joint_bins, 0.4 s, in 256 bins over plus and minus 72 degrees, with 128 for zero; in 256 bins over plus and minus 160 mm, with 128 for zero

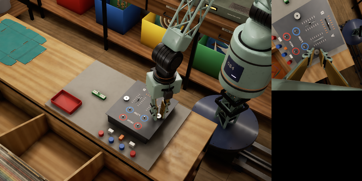R joints -11 38 110 0 32 -69, 736 137 100, 0 0 -100, -99 17 0, 24. Torso joints 166. Base. Camera 1252 761 1154, -35 -56 -75, -87 49 4

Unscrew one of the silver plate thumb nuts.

128 128 128 127 128 66 0 128 128 128 128
